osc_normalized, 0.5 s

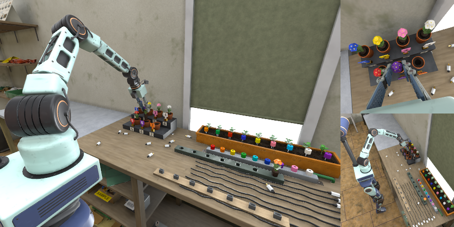R 677 172 167, 42 1 -91, 0 -100 -1, 33. Base. Camera -149 -494 516, 82 46 -35, 49 -87 -1

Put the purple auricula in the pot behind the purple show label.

[0.001, -0.003, -0.014, 0.000, 0.000, 0.000, 0.55, 0.000, 0.000, 0.000]
